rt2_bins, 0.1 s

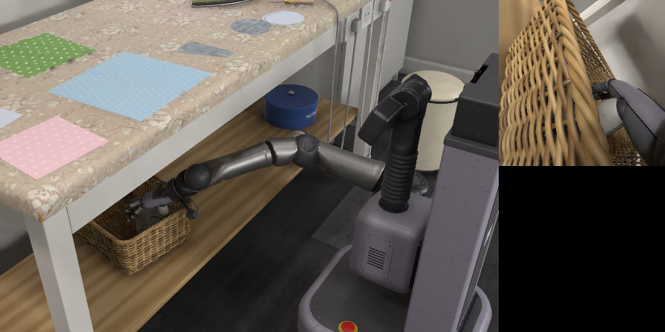R 634 220 68, 29 4 -96, 76 60 26, 81, tips 13 -18 100, 18 93 103, 4 96 102, -10 97 98. Camera -253 1091 1060, 45 -70 -56, -84 -54 0

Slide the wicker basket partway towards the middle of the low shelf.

0 120 122 132 129 131 130 0 128 128 128 128 128 128 128 128 128 128 128 128
